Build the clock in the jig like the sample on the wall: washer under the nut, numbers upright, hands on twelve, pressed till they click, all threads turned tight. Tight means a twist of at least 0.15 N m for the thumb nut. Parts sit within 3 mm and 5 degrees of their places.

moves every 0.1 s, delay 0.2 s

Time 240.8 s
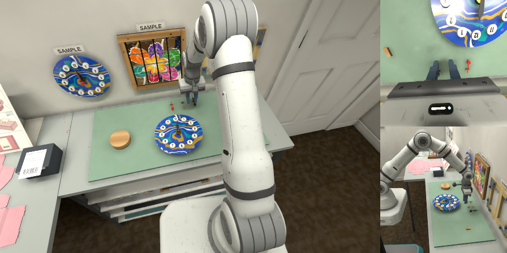C554 R505669411499600500403499477025e521552343 E493553

R502521508
R500512501
R499504499
R500500499
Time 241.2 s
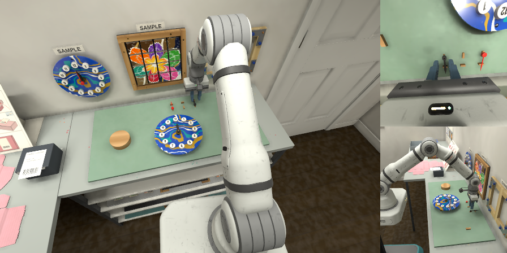C554 R507678418499600500403499477025e521559348 E493553

hold
R500501500
R499507500500500499500
R499514500
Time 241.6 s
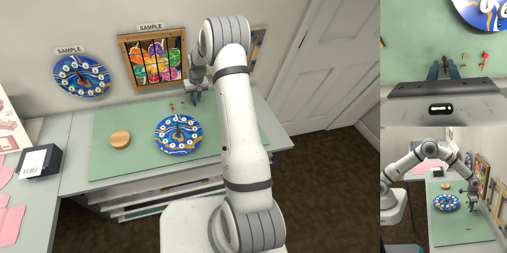C554 R507679418499600500403499477025e521559348 E493553

R499517500
R499516500
R500510500
R500503500
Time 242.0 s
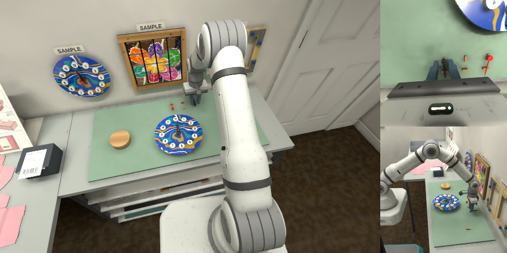C554 R507685418500600500403500477025e520563351 E493553

hold
R500499499500500500475
hold
hold
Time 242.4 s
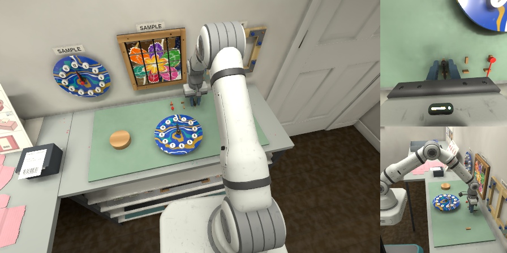C554 R507686418500600500403500477025e520564351 E493553

hold
hold
hold
R500500500
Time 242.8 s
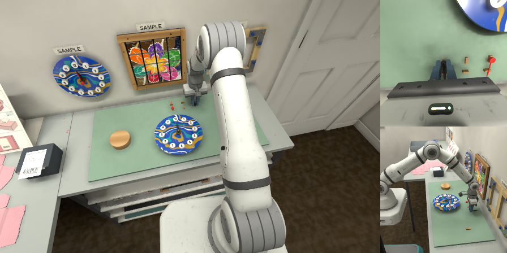C554 R507686418500600500403500477013e520564351 E493553

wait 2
R500491500
R500480499
R498465495
R495459486
R488466471
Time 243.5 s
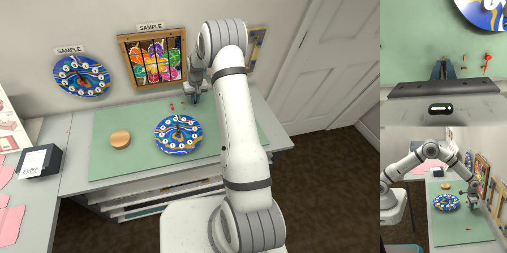C554 R507678417500600500403500477013e521559348 E493553

R483480456
R479491448
R478497445
R478500445
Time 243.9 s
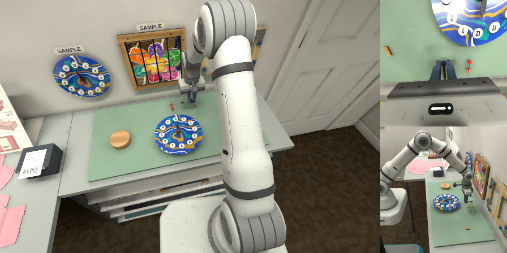C554 R500668402500600500403501477013e518546336 E493553

R479501445
R480500448
R481501452
R486505466
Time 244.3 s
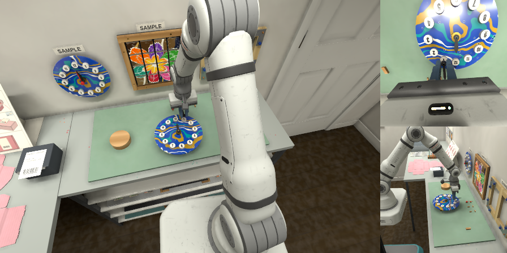C554 R492668379501600500403501477013e514537324 E493553

R492508480
R497507492
hold
hold
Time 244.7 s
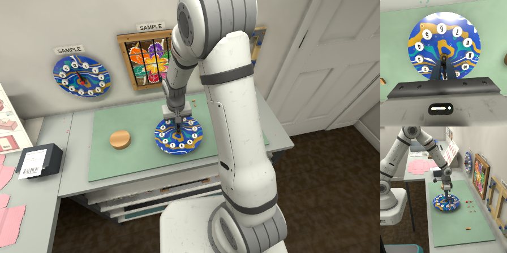C554 R488671369501600500403501477013e511536321 E493553

hold
R500501501
R500502501
R500504500
R500507500
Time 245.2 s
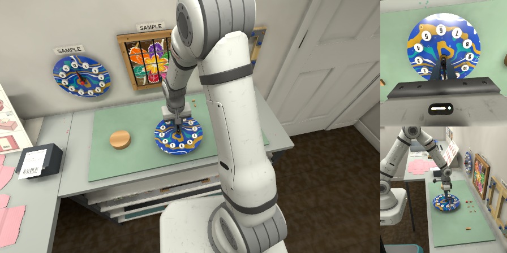C554 R488671369501600500403500477013e511536321 E493553

R500508500
R500508500
R500505500
hold
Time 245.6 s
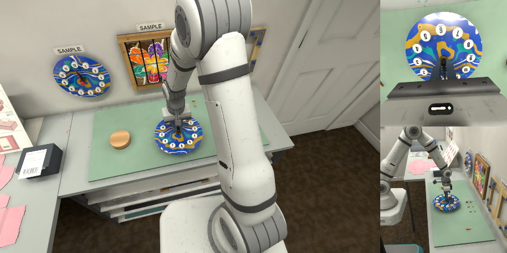C554 R488674369501600500403501477013e510537323 E493553

hold
R500504500
R500506500
R500506500
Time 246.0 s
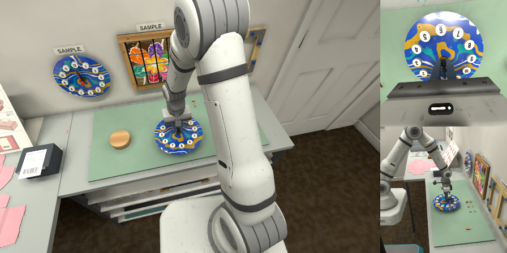C554 R488675369501600500403500477013e510538324 E493553

R500506501
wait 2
R500503501
R500501501500500500510
R500500501500500500509
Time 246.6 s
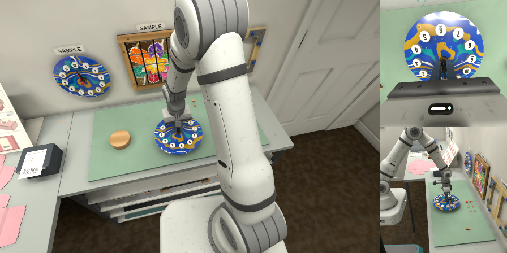C554 R488675369500600500403500477013e510538324 E493553

hold
hold
hold
hold
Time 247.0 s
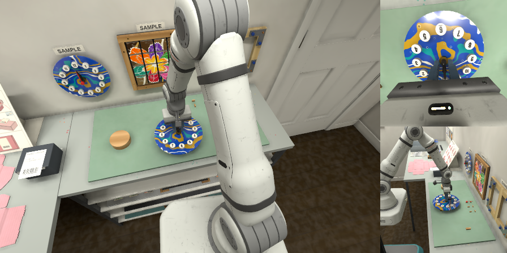C554 R488675369500600500403500477022e510538324 E493553

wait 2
R500490500
R499481504
R496477519
R492481537500500500503
R489489551
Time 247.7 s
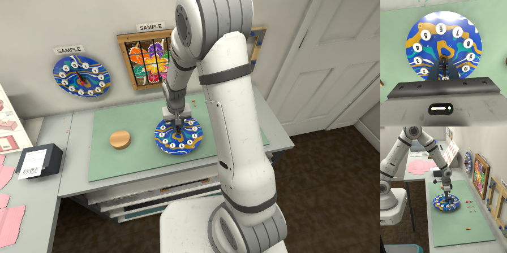C554 R488670371500600500403500477022e511536322 E493553

R488497557
R487500559
R487503558
R489514550
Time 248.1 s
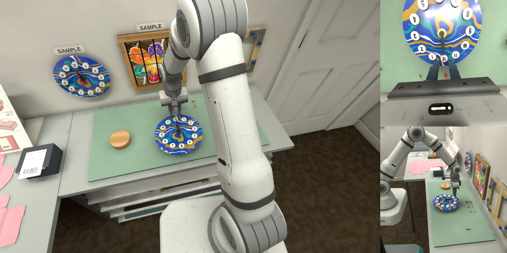C554 R483666391500600500403500477025e509544332 E493553

R492526539
R496530522
R498525508
R500514500
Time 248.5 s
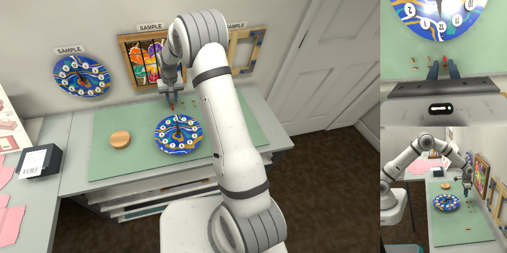C554 R478673410500600499403500477025e506558343 E493553

hold
hold
hold
hold
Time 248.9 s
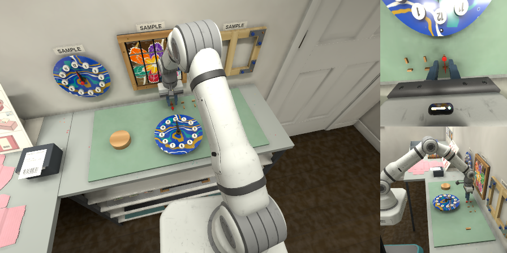C554 R478678411500600500403500477025e505560345 E493553

hold
R499507500
R498515500
R498519500
R499517500
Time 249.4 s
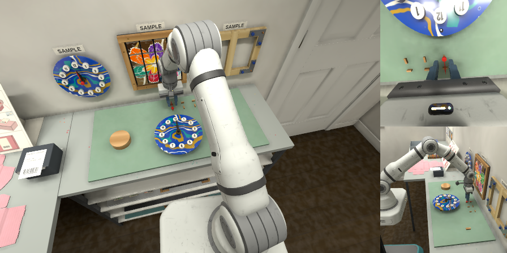C554 R478681411500600500403500477025e505562346 E493553

R500510500
R500504499
hold
R500499500500500501475
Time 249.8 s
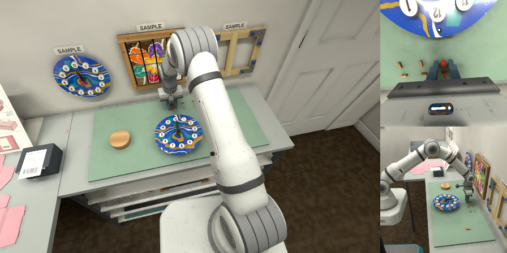C554 R478686411500600500403500477025e504565347 E493553

hold
R500500500
hold
hold
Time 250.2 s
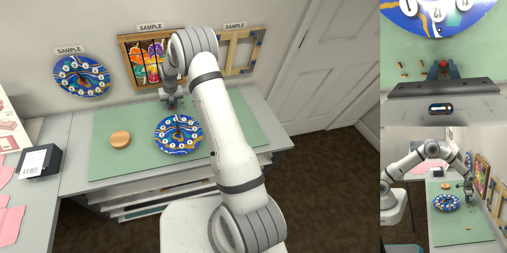C554 R478686411499600500403499477016e504565347 E493553

hold
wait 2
R500490500
R500479498
R502464493
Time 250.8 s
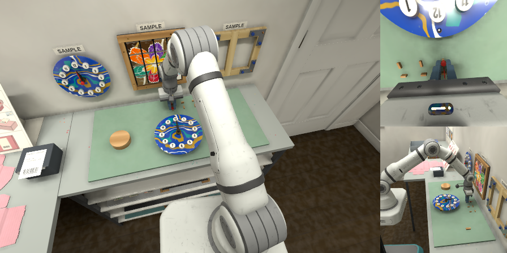C554 R478686411500600500403500477013e504564347 E493553

R504457484
R508465467
R511481450
R513493442
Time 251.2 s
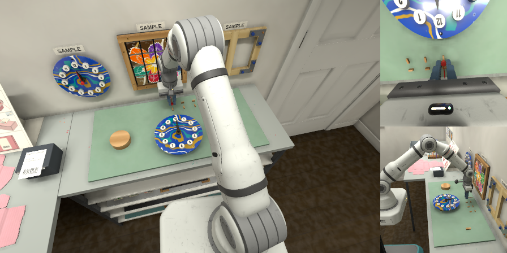C554 R479671407499600500403499477013e507551338 E493553

R514498441
R514500442
R513501446
R509505461500501500500
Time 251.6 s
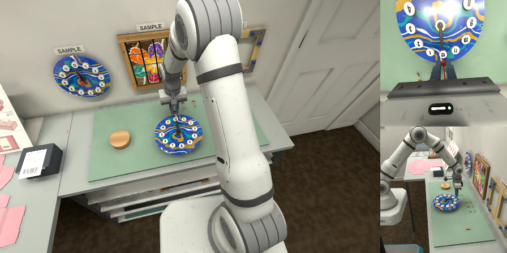C554 R485668383499600500403500477013e511539325 E493553

R505509477
R502507491
hold
R500500500
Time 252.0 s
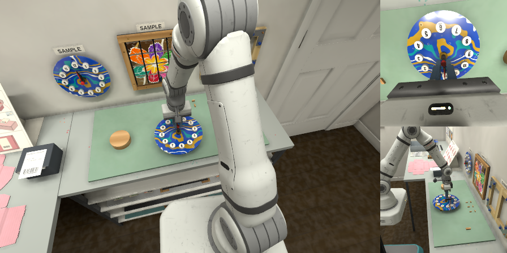C554 R488671369499600501402500478013e511535321 E493553

hold
hold
hold
R500501500500499500500
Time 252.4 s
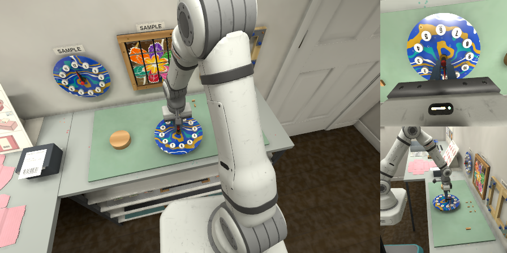C554 R488671369499600500402500478013e511535321 E493553

R500503500500498500500
R500505500
R500506500
hold
hold
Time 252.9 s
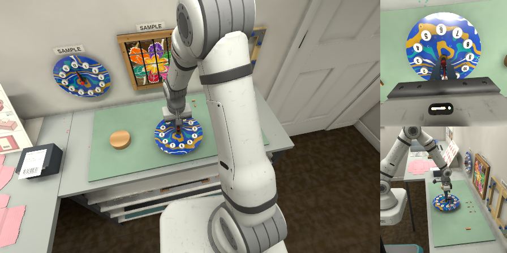C554 R488672369499600500403500476013e511536322 E493553

hold
R500504500
R500506500
R500506500
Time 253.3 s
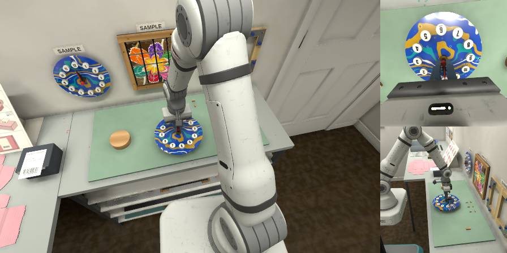C554 R488673369499600500403500476013e510537322 E493553

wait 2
R500503500
R500501500500500500510
R500500500500500500509
hold
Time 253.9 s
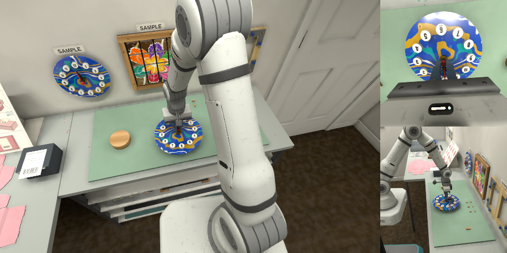C554 R488673369499600500403500476013e510537323 E493553

hold
hold
hold
R500490499
R501479497
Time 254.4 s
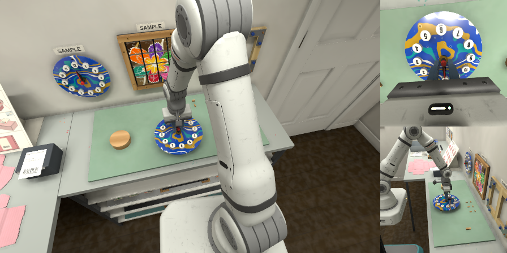C554 R488673369499600500403500476022e510537322 E493553

R503468486
R506461475500500499540
R508459466499500499540
R508462463499501500540
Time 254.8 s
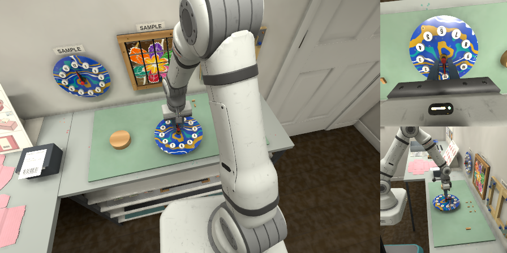C554 R489664365499600501403500476022e515529312 E493553

R507472470499501500540
R505481479500500500540
R502490490500500500540
R501496496500500500540
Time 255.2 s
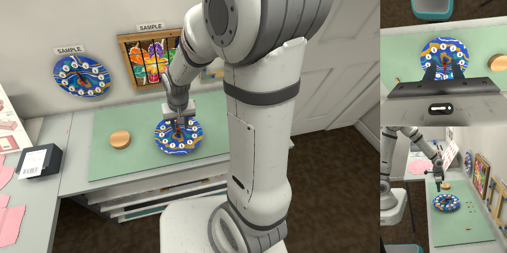C554 R492650352500600500403500477046e521522296 E493553

R500500500499500499540
R500501501499500499540
R500500501500500500533
hold
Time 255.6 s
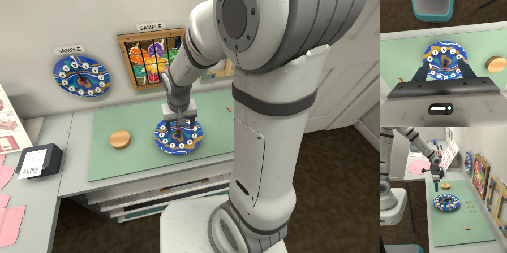C554 R492648351500600500403500477082e522521295 E493553

R500500499
hold
hold
hold
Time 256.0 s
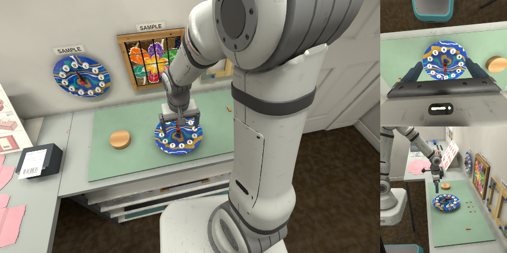C554 R492648350500600500403500477110e522521294 E493553

hold
hold
hold
hold
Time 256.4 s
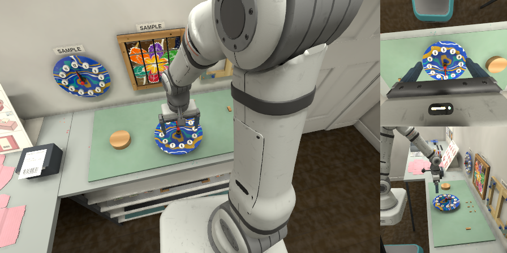C554 R492648350500600500403500477110e522521294 E493553

hold
hold
hold
hold
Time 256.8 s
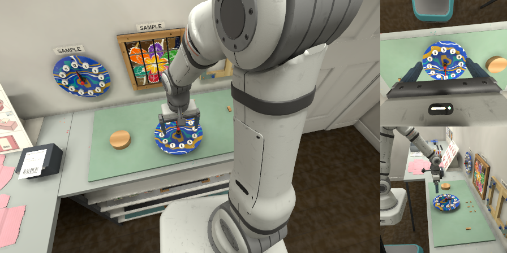C554 R492648350500600500403500477110e522521294 E493553

done
